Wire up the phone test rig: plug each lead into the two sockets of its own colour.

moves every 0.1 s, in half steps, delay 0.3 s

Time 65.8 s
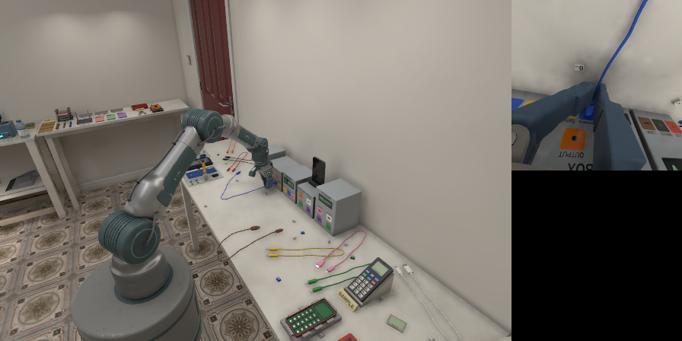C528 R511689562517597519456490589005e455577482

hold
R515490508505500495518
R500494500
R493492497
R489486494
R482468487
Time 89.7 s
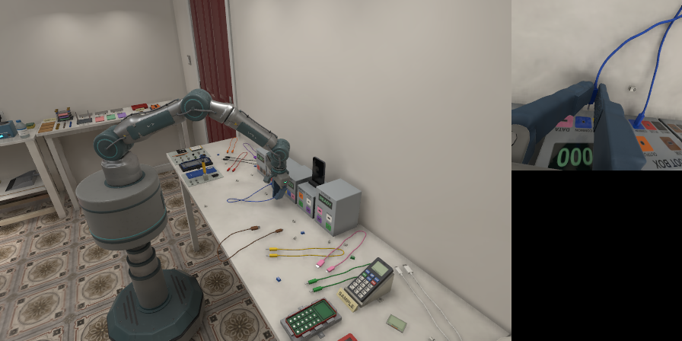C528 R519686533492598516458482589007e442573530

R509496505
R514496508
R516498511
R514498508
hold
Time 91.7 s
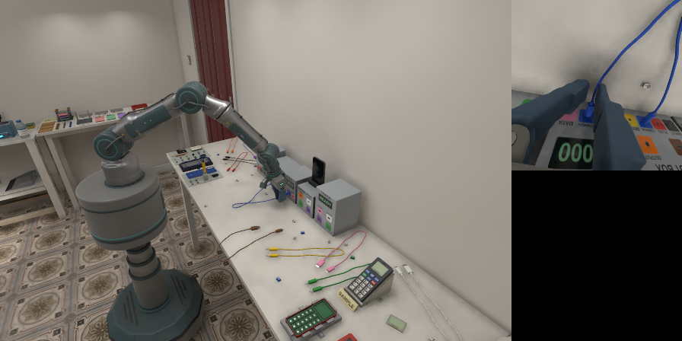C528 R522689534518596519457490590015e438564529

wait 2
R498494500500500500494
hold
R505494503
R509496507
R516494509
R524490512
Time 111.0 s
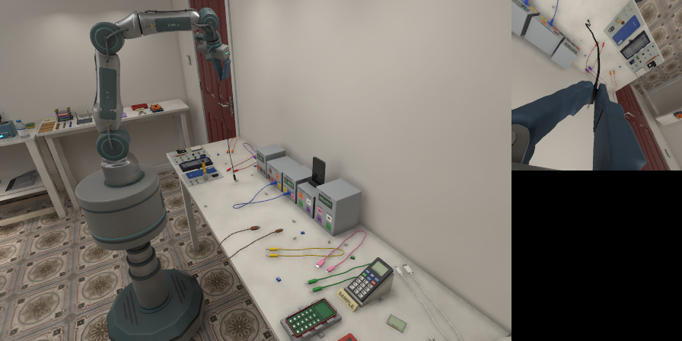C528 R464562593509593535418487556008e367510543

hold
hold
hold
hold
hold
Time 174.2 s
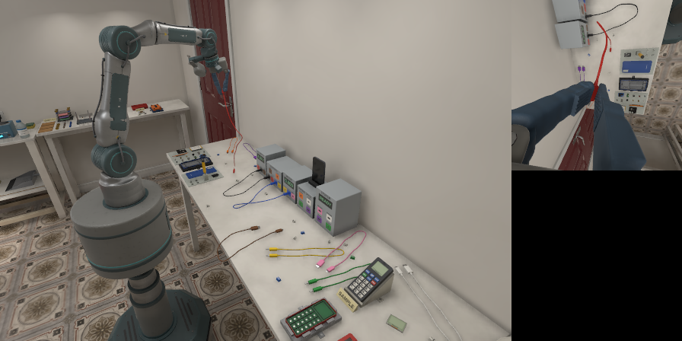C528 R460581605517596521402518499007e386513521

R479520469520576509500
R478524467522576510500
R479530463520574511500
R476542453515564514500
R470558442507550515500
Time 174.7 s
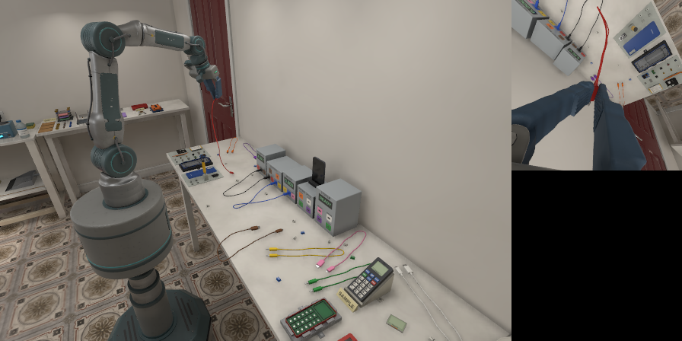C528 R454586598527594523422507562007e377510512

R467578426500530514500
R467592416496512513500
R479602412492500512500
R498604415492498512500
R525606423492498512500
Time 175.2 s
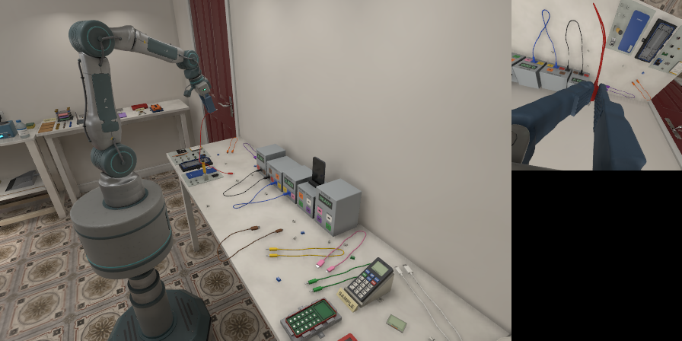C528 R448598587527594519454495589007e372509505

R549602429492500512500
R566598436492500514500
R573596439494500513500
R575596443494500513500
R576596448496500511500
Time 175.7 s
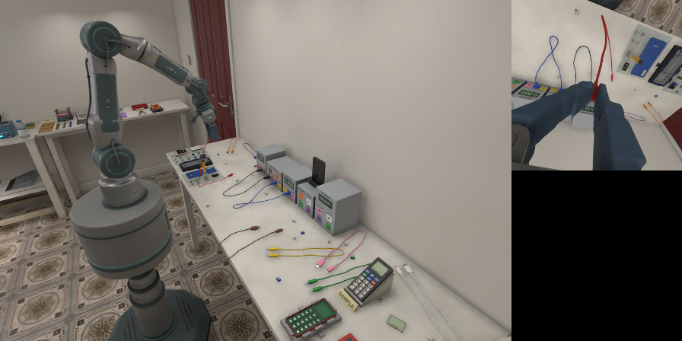C528 R452627565515598513455495589007e378509508

R579598464499500506500
R580602480503500504500
R578604505
R577604525504500499500
R578600541
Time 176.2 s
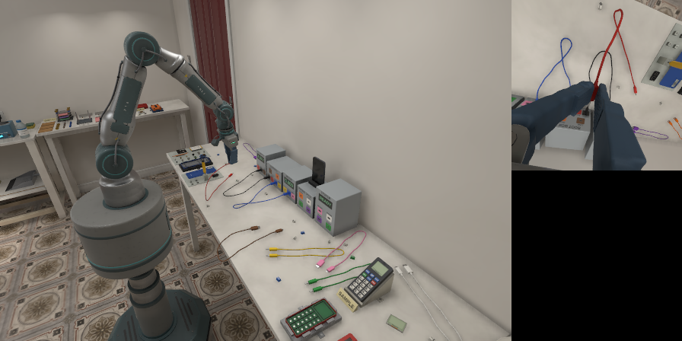C528 R471652553505599511455492589007e405518517

R577592546
R573576546502500498500
R566560543
R555540535
R543528527
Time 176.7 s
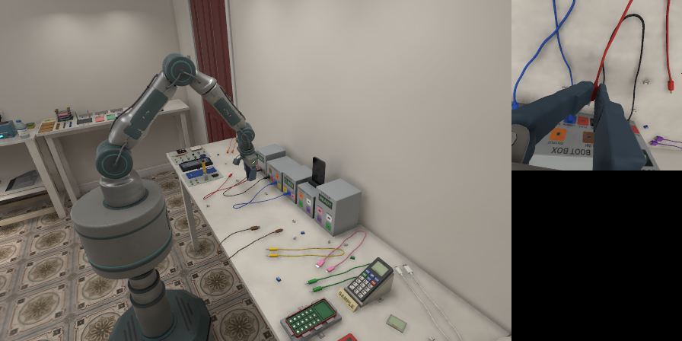C528 R491678560503599513456490589007e431538527

R525512516
hold
hold
hold
hold
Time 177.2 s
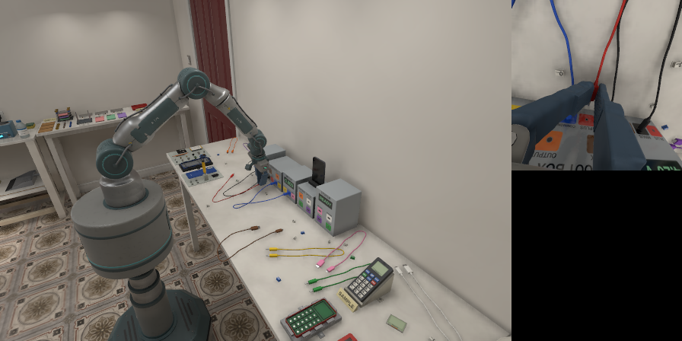C528 R502687566503599513456490589007e441552532

hold
hold
R499498504
hold
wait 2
R516496511495500509500
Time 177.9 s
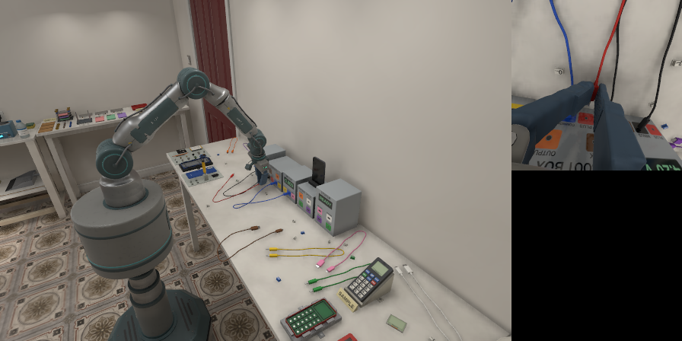C528 R502687567504599513455490589007e441552532

R534494523493500517500
R536494522
R520496513497500507500
R509494505
R507496505
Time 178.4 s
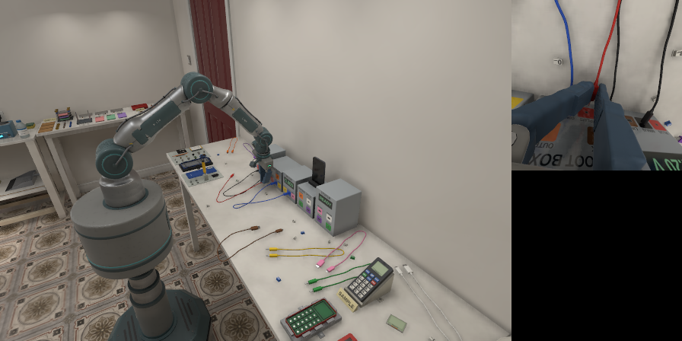C528 R507687570497599510456489589007e443556534

R513500506
R518500509
hold
R509500505
hold
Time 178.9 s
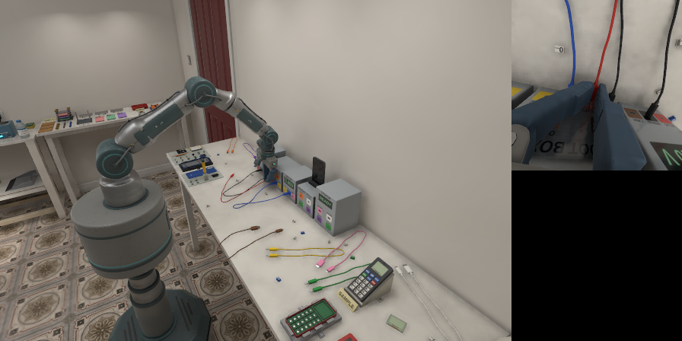C528 R510686572495599510456489589007e446561535

hold
R502498502500500498508
R500498500
R496496499
R489498498501502496500
R470498489507504481500
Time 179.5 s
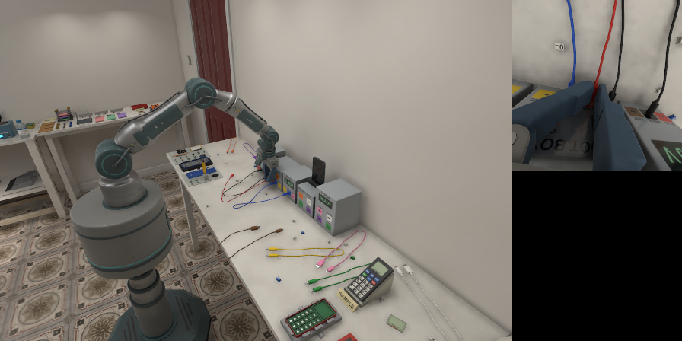C528 R510686572495599510456489589007e446562535

R452500478512504463500
R456502477514504461500
R484506489511502470500
R504512499510502476500
R506512501508502478500
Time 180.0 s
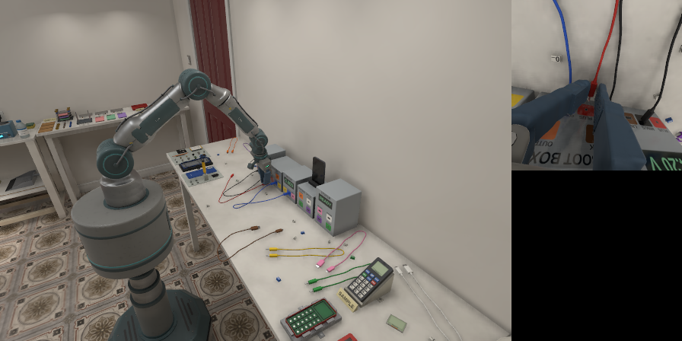C528 R505687570512598516456491589015e441553533

R501506494505502483500
hold
hold
hold
hold
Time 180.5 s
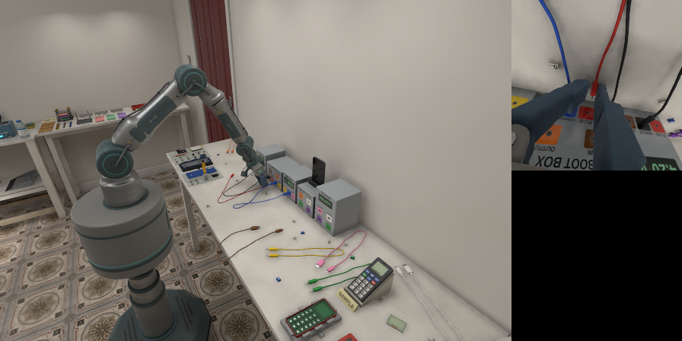C528 R505689569530593522456493590015e438549533

hold
hold
R495500497
R495500495
hold
hold
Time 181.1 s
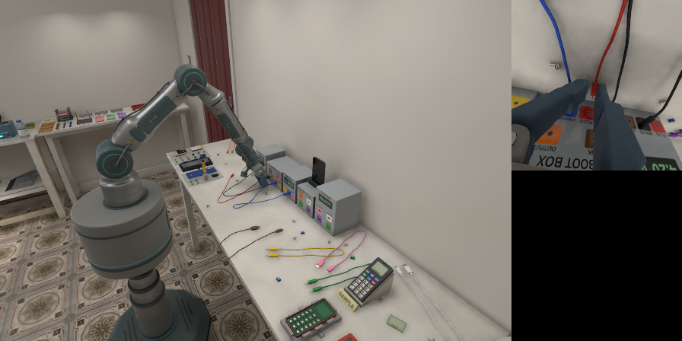C528 R505689569530593522456493590015e438549533

hold
hold
R498500498500500500493
hold
R507498503
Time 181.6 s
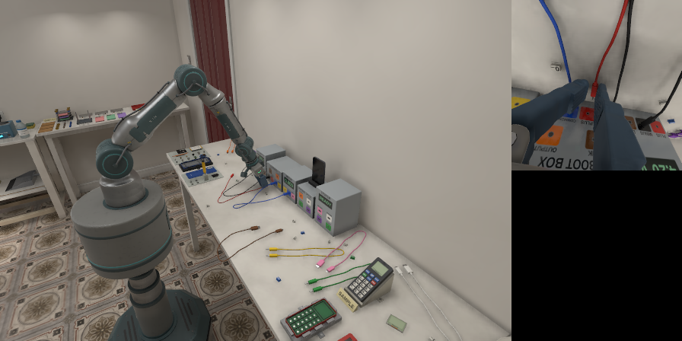C528 R505689568530593522456493590015e438549532

R515496508500500498500
R520494509
R518494509
R518490509
R518490509
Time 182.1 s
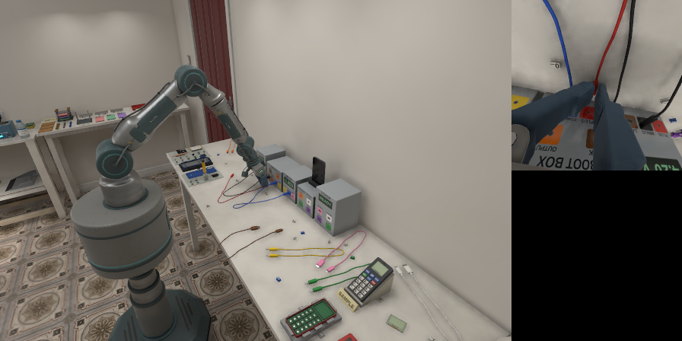C528 R506689569531593522456493590006e439550533

R511490506
hold
hold
hold
hold
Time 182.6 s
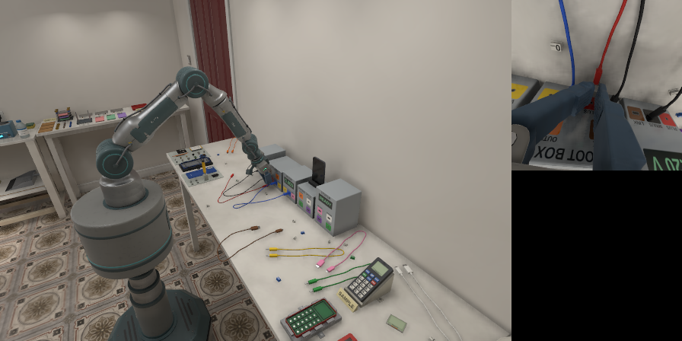C528 R511688571531593522456493590006e440551533

R500498498
R498498498500500500504
hold
R493498497
R489494496
R485488494
R476474490
R469460485
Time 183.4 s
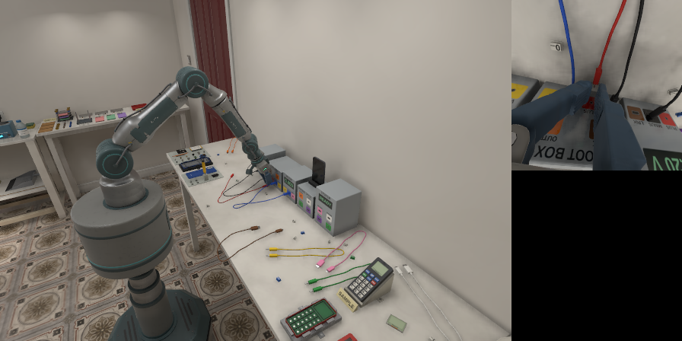C528 R511688571531593522456493590010e440551533

R469450483
R478452488
R488468492
hold
R498498498
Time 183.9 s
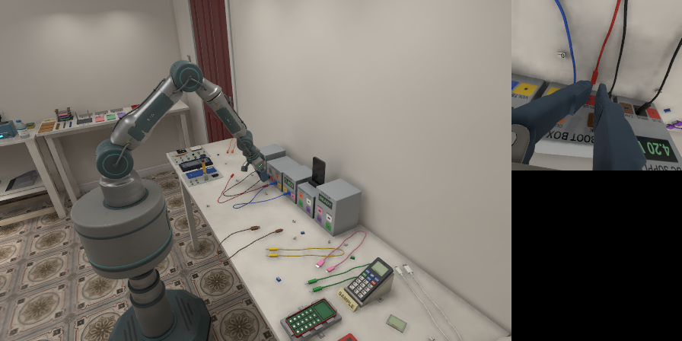C528 R505681569531592522456493590010e434544531

hold
hold
hold
hold
R500496500
hold
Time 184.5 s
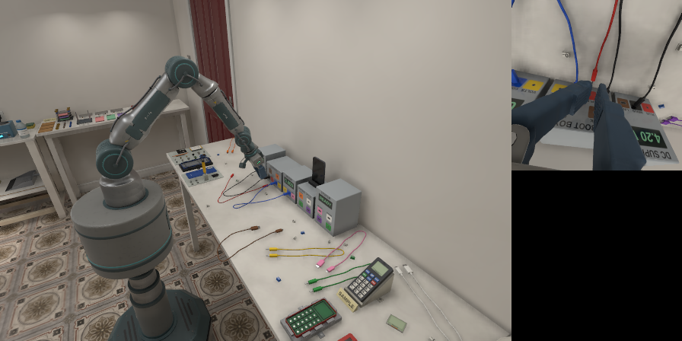C528 R504677568531593522456493590010e432541530

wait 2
R486498490497500505500
R476500480491500510500
R472508476485498517500
R474518478477498522500
R481522483476500524500
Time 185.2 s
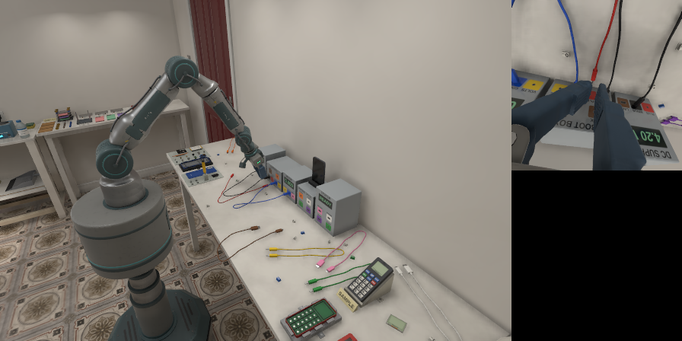C528 R504677568530593521456494590010e432541530

R483522485477500522500
R486522488483500517500
R488528490490500510500
R495532493495500505500
R497536496
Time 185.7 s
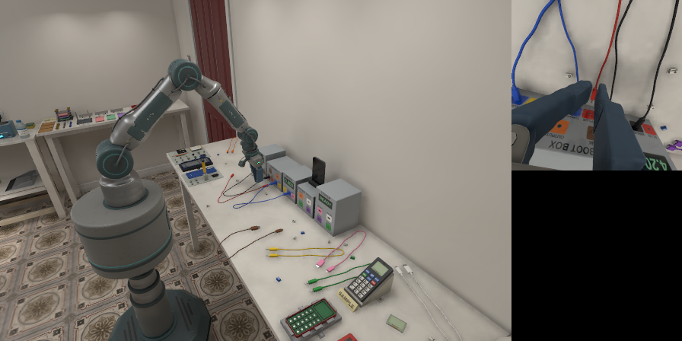C528 R498681563513599505456501590010e434544532

R500530500
R498522500
R498512500
R498508498
hold
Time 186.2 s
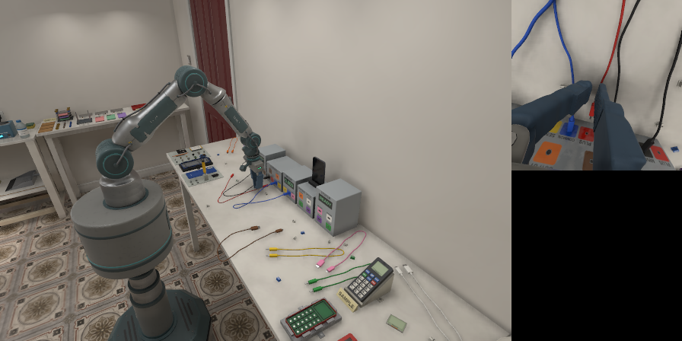C528 R497690562508600500456503590010e439551535

hold
R487502494500500500514
R476500488
R466500481
R466498481
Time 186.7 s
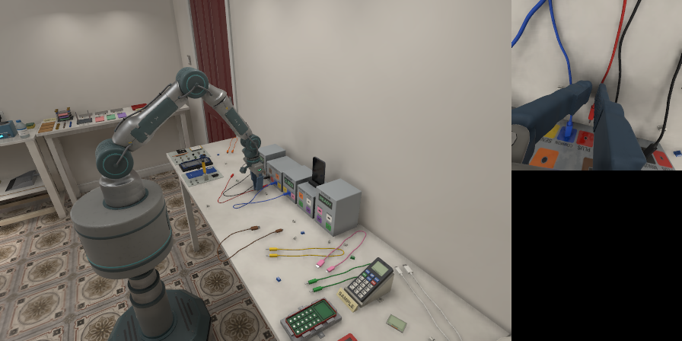C528 R497692562508600500456503590010e439552535

R476492488
R489484496502500502500
R507470507515500506500
R520460513529498513500
R529466515537498516500
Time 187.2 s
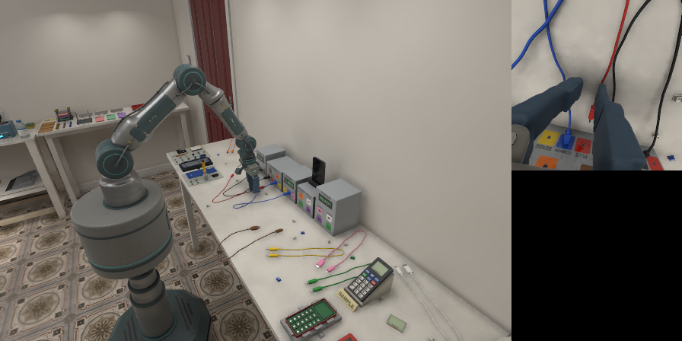C528 R492691559508600500456503590024e437549534

R531480517540498518500
R532490519540498518500
R530490519537498516500
R516492511524498510500
hold
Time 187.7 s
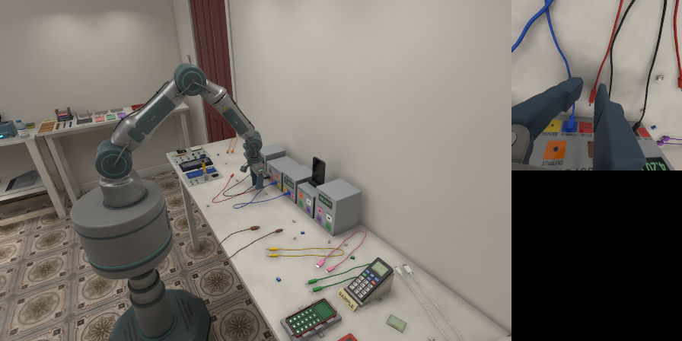C528 R496685562498597522456479587024e440548526

R498496500
hold
hold
R497516507500502500487
R496532515500504498500
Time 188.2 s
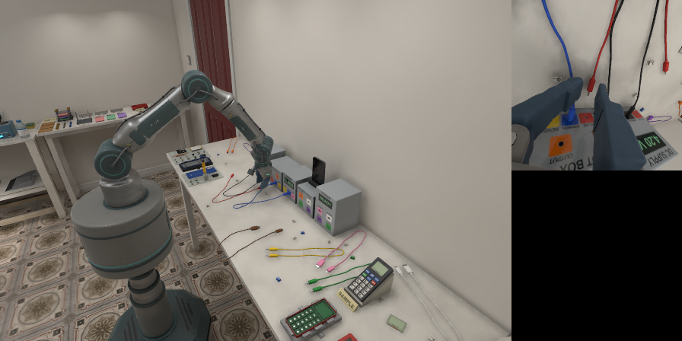C528 R500684564490592539457461582024e446553521

R496538515
R498530511
R497520509502500500500
R497516507
R499512504
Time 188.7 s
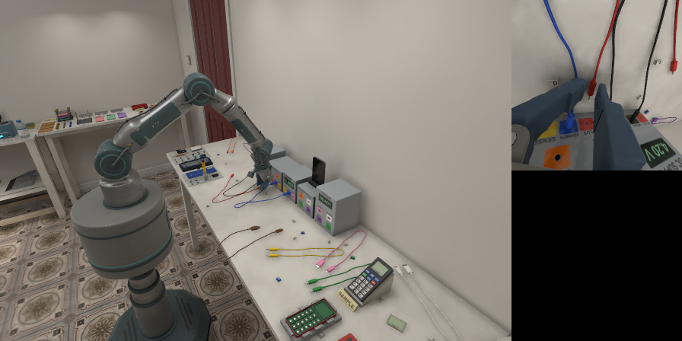C528 R500688566491592539458461582019e447556523

R498510502
hold
hold
R497510505500500500503
R497510505500500500503
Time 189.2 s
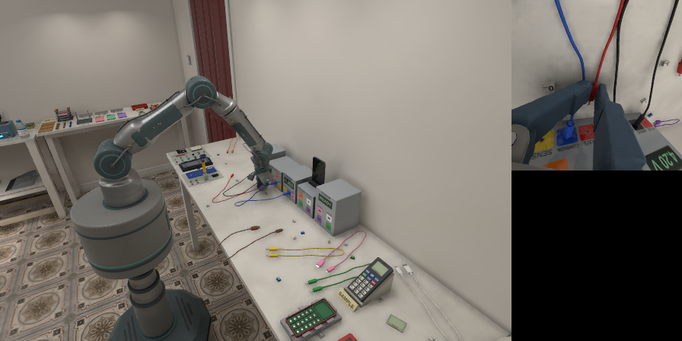C528 R500692567492592539459461582010e449559524

R497510505500500500503
R498510502502500500497
hold
hold
hold
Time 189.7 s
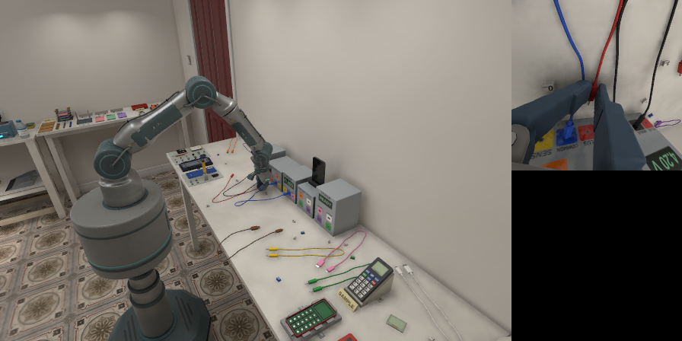C528 R500692567492592538459462583011e449559525

hold
hold
hold
R496504503
R496494503
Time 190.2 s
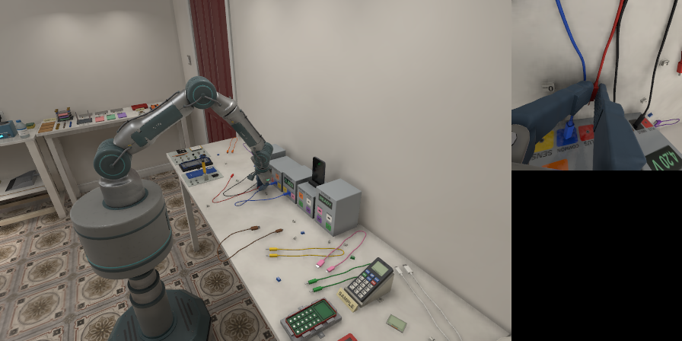C528 R500692567491592539459461582008e449559524

R496480503
R496464503
R498462500
R498476498
hold
hold
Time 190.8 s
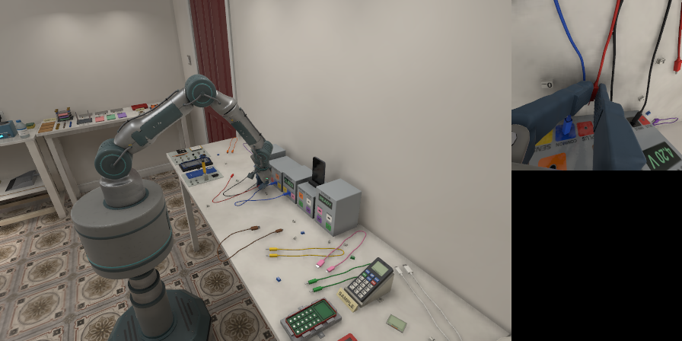C528 R500691567491592539459461582008e447556524

hold
R500492502493500497500
R503486506487500494500
R505488507480498489500
R507498505476500488500
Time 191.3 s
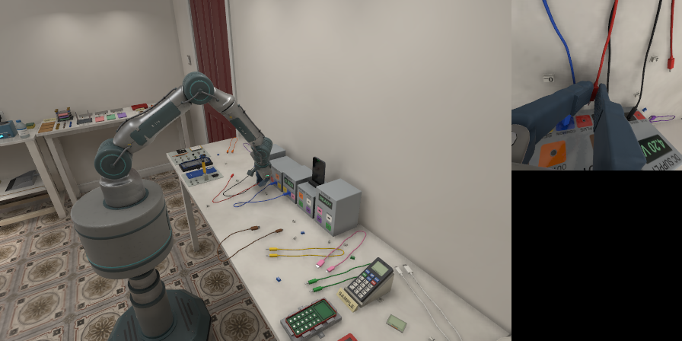C528 R500687567492592539459461582008e446555523

R509502503473500486500
R509504503476500488500
R511504502482500491500
R511504504488500492500
R508502501
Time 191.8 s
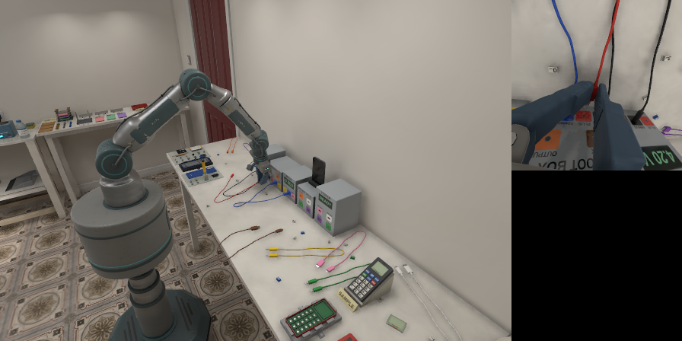C528 R502686568500598521456481588008e443553529

R500498500498500498500
R498498498
hold
hold
hold
R507496505495494509500
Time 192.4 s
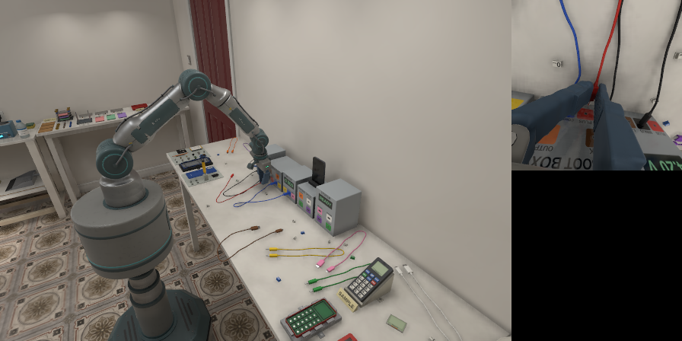C528 R504687569504599514455489589008e442554533

R515492508492490515500
R518494509494492513500
R513496506
R509496505
R509496505
R514498508
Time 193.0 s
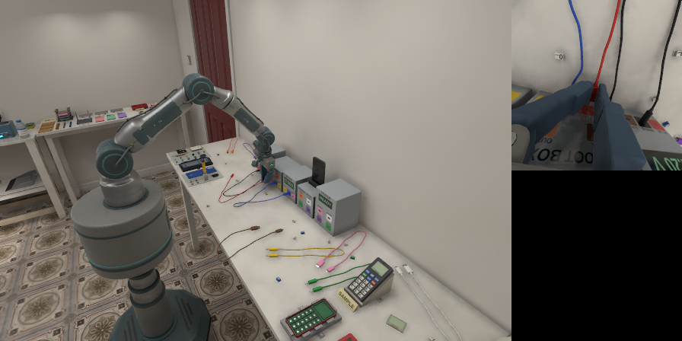C528 R507686570496599510452489587008e444558534

R516500509
R512500508
hold
R505498505
hold
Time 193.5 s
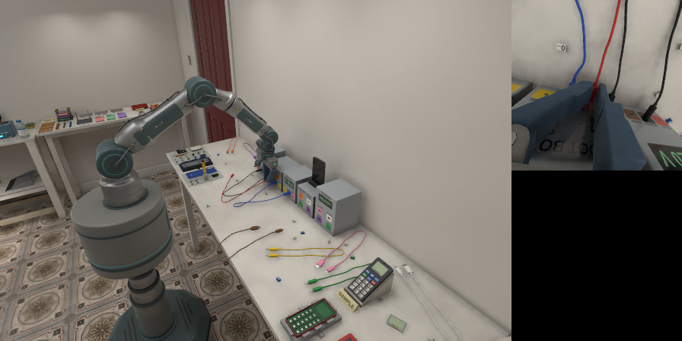C528 R510686572495599510452489587008e446561535

hold
R507498505503502493500
R509500505506504489500
R509500505508504485500
R509500505508504485500
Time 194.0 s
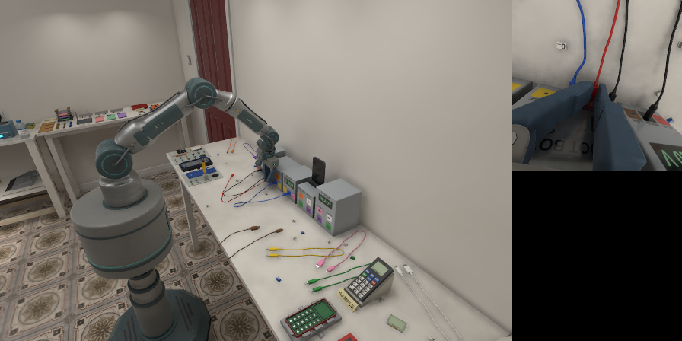C528 R510687572495599510452489587008e446562535

R507498503
R505496503501502494500
hold
hold
R502498502502500498507
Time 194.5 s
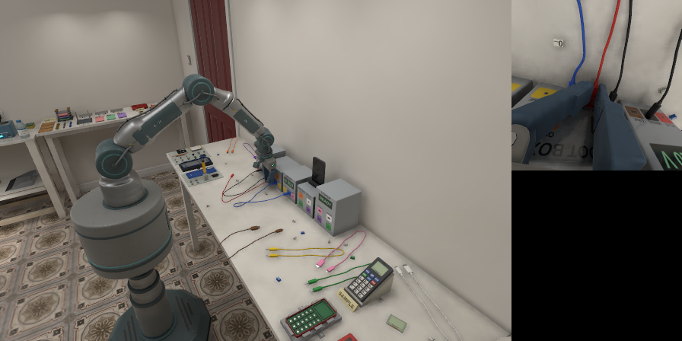C528 R511687572505599514454489588008e444559534

R500498500
R498498500
hold
R496498499
R489498498502500498500
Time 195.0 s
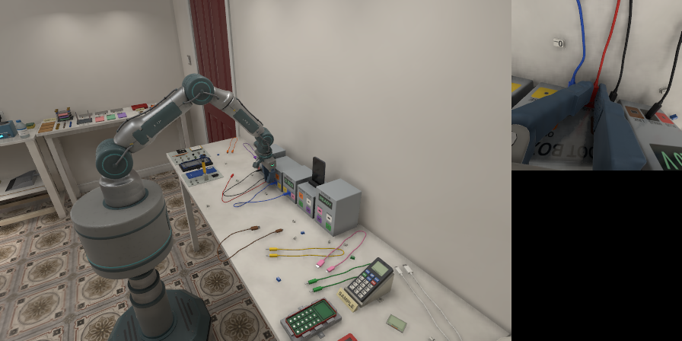C528 R511687572506599514454490588008e444558534

R470500489506502487500
R456500479510504474500
R464502480513506467500
R488506490513506469500
R503510493508506476500
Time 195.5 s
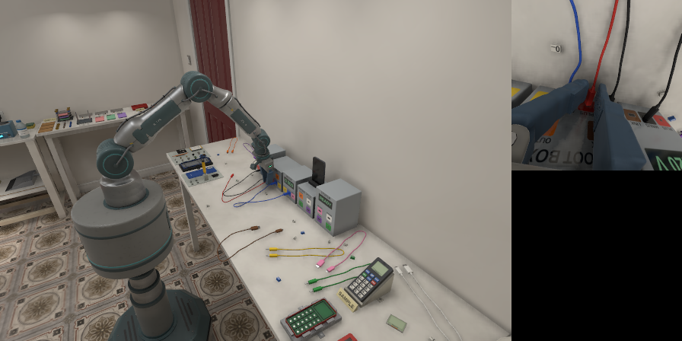C528 R508688571511598516454490589015e443555534

R505506493502504487500
hold
hold
hold
hold
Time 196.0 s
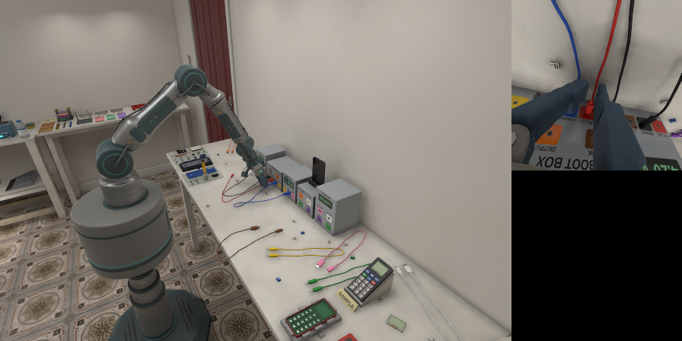C528 R506689569531593522456493590015e438549533

hold
R495500497
hold
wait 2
R498498498500500500493
R500498498
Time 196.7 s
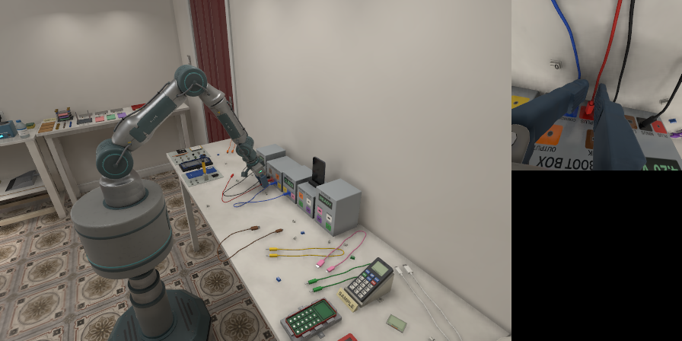C528 R505690569531593522456493590015e438549533

R504498501
R509498505
R515494508
R522490510502500498500
R528488511
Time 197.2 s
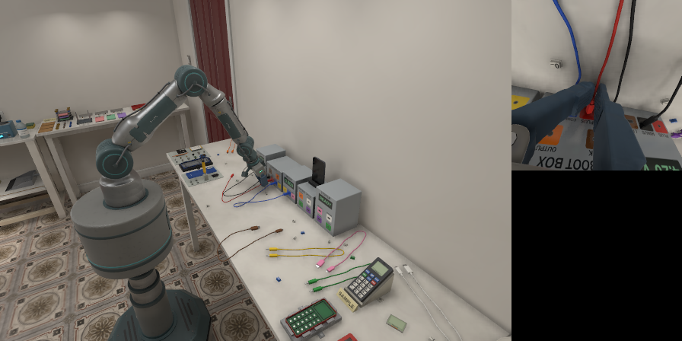C528 R506690569530593522456493590006e439550533

R530486511
R530486511
R530486511
hold
hold
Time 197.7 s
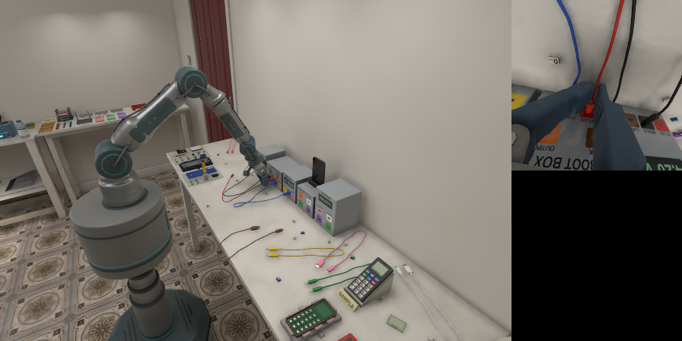C528 R507689570528593522456493590007e440551533

R513492504501500494503
R498496498
R491494497
R485488494
R474472488
R463458484
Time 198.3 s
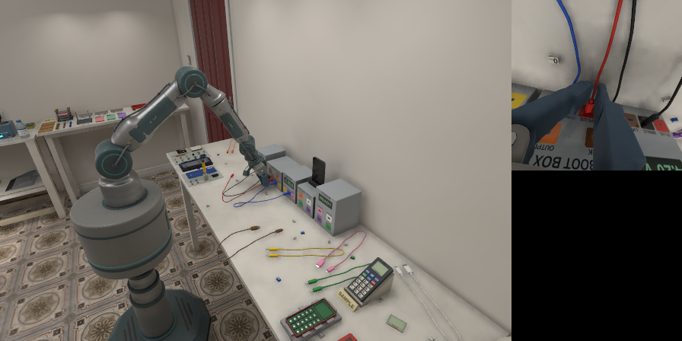C528 R507689570530593522456493590009e439551533

R457446487502494502500
R451446500503486506500
R436458529506472513500
R424474552507460519500
R444486542505468515500
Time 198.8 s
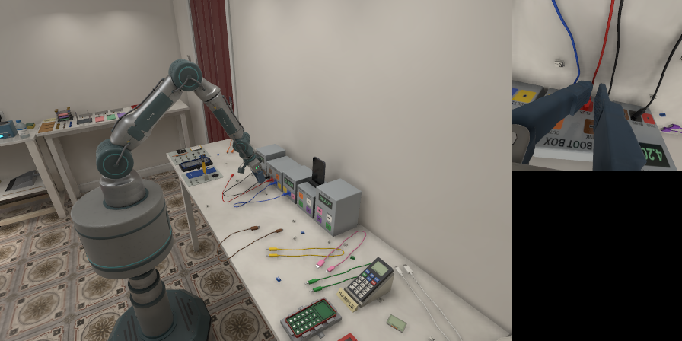C528 R501682568530593523455493589009e434543531

R475492519
hold
hold
hold
hold
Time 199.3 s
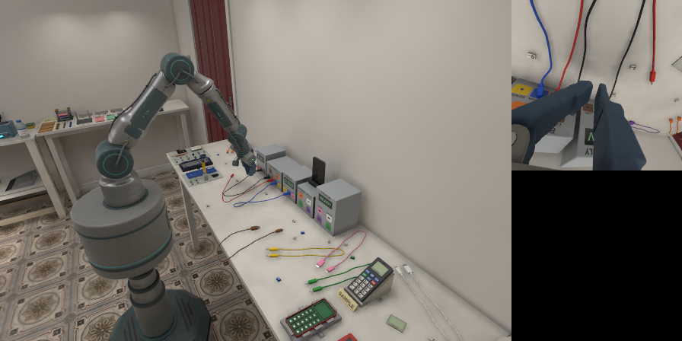C528 R488676575515594531438485577009e429538530

hold
R500498500
hold
R500498500
hold
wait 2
